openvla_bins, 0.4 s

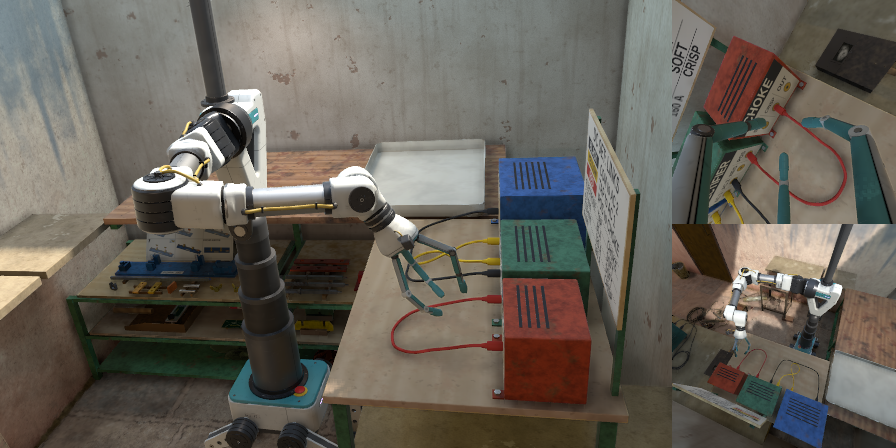R 222 147 1263, 63 74 23, -74 50 44, 62, tips 0 -38 199, 32 19 200, -33 19 199. Base. Camera 867, -11 -89 -43

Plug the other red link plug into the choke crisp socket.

128 128 128 127 128 129 92 128 128 128 128 128 128 128 128 128 128 128 128
